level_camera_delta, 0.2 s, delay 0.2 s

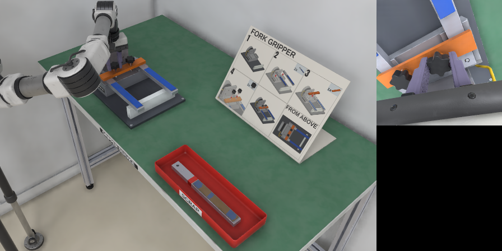R -275 850 1245, 0 100 0, -91 0 -42, 32. Base. Camera 949, 0 68 73, 100 0 0

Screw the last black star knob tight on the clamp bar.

R500500500500486500511 B500500500
